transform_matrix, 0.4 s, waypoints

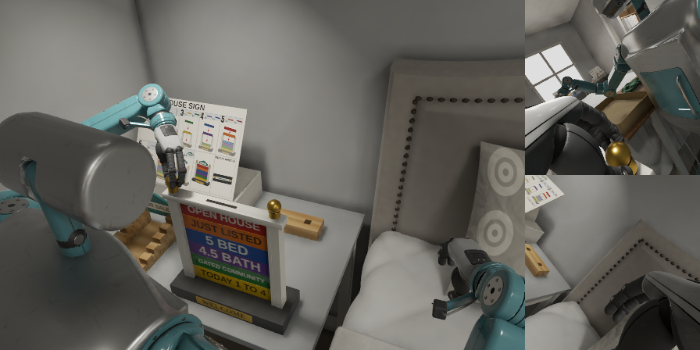R 537 -404 1036, 32 19 -93, 79 48 37, 49, tips 15 15 124, 24 78 125, 7 78 126. L 412 214 1078, -31 -26 -92, 21 92 -33, 24, tips 15 -27 124, 25 -67 125, 6 -65 125. Base. Camera -51 -478 1613, 63 55 -55, 63 -78 -6
right matrix: -0.516 0.794 0.320 0.537 0.856 0.479 0.194 -0.404 0.001 0.374 -0.927 1.036; gripper: 0.049; thumb: 0.015 0.015 0.124; index: 0.024 0.078 0.125; middle: 0.007 0.078 0.126
left matrix: -0.929 0.209 -0.306 0.412 0.293 0.921 -0.258 0.214 0.228 -0.329 -0.916 1.078; gripper: 0.024; thumb: 0.015 -0.027 0.124; index: 0.025 -0.067 0.125; middle: 0.006 -0.065 0.125
base: 0.000 0.000 0.000

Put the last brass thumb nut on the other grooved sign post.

right index: 0.023 0.079 0.125; middle: 0.007 0.079 0.126
left matrix: -0.928 0.208 -0.308 0.412 0.292 0.921 -0.258 0.214 0.230 -0.329 -0.916 1.076; gripper: 0.032; thumb: 0.015 -0.022 0.124; index: 0.025 -0.072 0.125; middle: 0.006 -0.071 0.125
